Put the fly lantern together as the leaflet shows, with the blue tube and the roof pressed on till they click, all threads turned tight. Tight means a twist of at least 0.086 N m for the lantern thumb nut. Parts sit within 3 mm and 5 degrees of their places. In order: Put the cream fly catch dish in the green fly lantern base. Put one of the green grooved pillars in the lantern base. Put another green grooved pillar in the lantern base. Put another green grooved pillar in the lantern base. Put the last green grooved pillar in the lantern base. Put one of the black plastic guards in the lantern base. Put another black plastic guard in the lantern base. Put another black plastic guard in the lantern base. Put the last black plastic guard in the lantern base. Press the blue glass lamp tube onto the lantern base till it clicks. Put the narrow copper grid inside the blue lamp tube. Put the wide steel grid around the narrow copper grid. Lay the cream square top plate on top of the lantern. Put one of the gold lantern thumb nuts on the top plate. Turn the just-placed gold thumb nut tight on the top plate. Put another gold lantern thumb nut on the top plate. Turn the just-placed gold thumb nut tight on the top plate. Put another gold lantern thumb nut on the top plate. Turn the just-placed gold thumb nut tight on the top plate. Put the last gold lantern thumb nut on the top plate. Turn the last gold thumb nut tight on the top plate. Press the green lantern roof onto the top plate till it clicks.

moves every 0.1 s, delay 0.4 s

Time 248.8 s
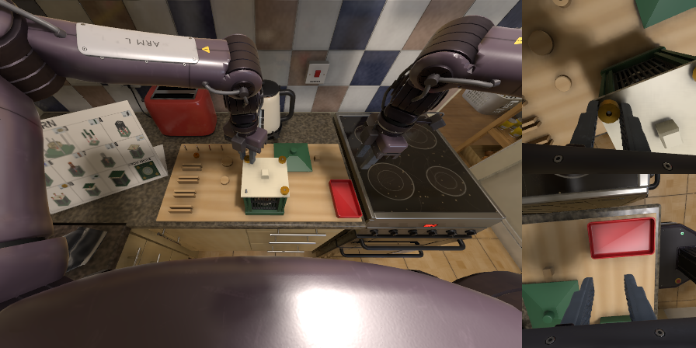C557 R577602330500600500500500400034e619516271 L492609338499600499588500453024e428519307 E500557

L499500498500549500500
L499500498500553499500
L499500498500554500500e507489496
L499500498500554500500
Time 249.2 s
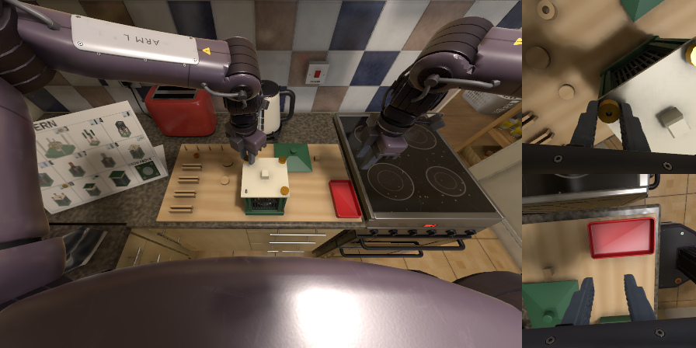C557 R577602330500600500500500400034e619516271 L492610338500600499571500430024e429516306 E500557

L499500498500553500500e509488495
L499500498500553500500
L499500498500554499500
L499500498500554499500e511488493
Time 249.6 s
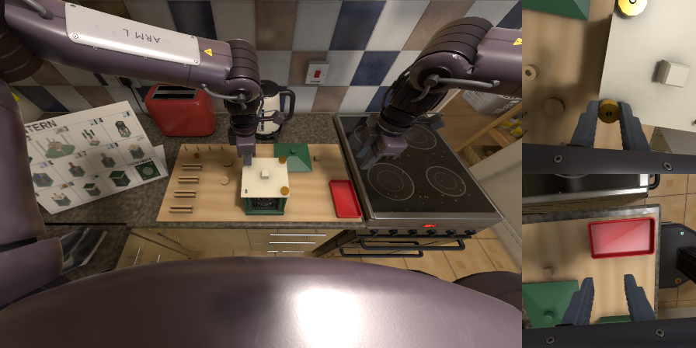C557 R577602330500600500500500400034e619517271 L492610338500600500499500400024e431511304 E500557

L499500498500553500500
L499500498500553500500e507495498
L499500499500554500500e502502502
L499500499500554500500e499505503
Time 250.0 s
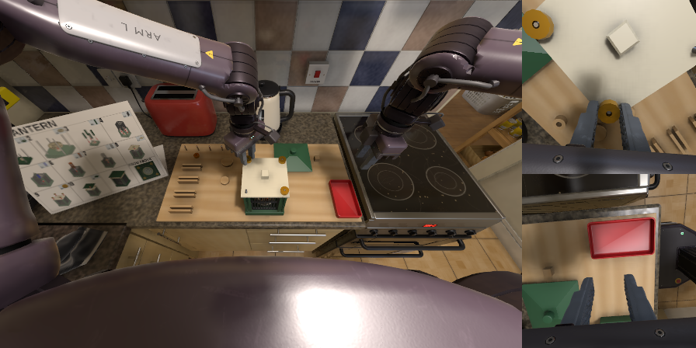C557 R577602330500600500500500400034e619516271 L492610338500600500426500433024e434506302 E500557

L499500499500553499500
L499500499500553499500e502501502
L499500498500554500500e500504503
L499500498500554500500
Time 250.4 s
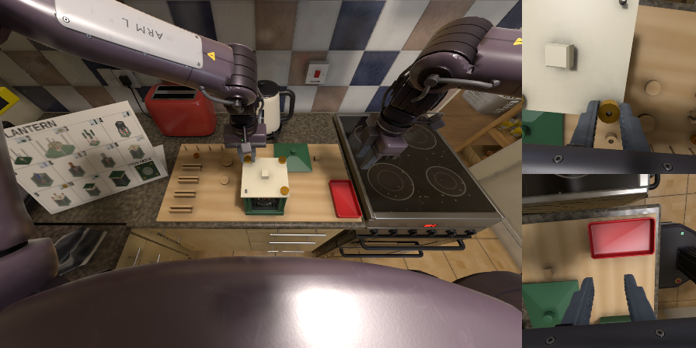C557 R577602330500600500500500400034e619516271 L492610338500600500400500509024e437502300 E500557

L499500498500554500500e501502502
L499500498500553500500
L499500498499553499500e502502502
L499500498499554500500e500504503
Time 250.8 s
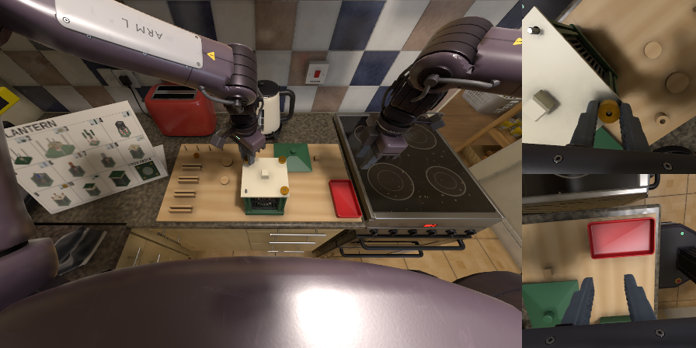C557 R577602330500600500500500400034e619516271 L492610338500600500438500579024e437502300 E500557

L499500498500554500500
L499500498499553499500e502502501
L499500498499552500510
L499500498500544500500
